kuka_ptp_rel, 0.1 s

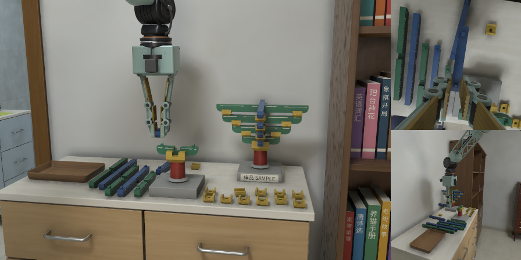R joints 23 43 84 1 52 -25, 845 -346 157, 2 0 -100, 1 -100 0, 15. Torso joints 221. Camera -260 -678 378, 96 19 -19, 20 -98 -1

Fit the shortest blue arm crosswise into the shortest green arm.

PTP_REL {A1 1.26, A2 -1.32, A3 1.67, A4 -0.01, A5 -0.34, A6 -1.26}
GRIP(0.2)
